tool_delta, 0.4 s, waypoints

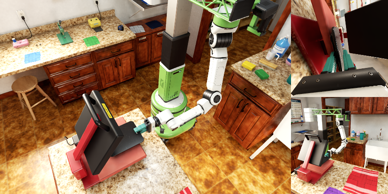R -58 995 630, -87 3 -50, -3 -100 -1, 25. Camera 2006, 0 74 68, 100 0 0

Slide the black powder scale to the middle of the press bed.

R499499500500500500509
